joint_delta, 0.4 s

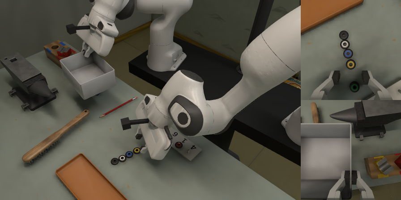R joints -141 41 122 164 -94 27 73, 461 -406 172, 59 -13 -80, -22 -98 0, 3. L joints 4 34 29 116 -86 11 -106, 568 -35 45, 44 -29 -85, -54 -84 0, 42. Camera 939 324 729, -55 -47 -69, -65 76 0

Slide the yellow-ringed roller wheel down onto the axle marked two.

R499502500501499499501497 L513535490467485504506500
